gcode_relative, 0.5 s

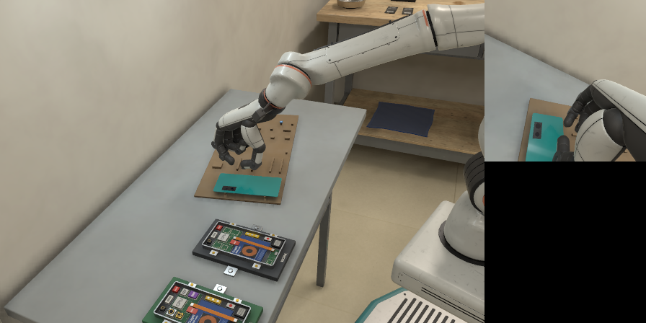R 577 283 56, -3 10 -99, 99 13 -1, 7, tips 24 46 155, 25 87 157, 9 61 105, -14 57 94, -30 55 84. Base. Camera -74 927 706, 58 -58 -57, -74 -67 -5

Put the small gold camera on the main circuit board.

G91 G1 X98.6 Y-54.5 Z-13.9 A-0.4 B-0.1 C-3.9 S7.1
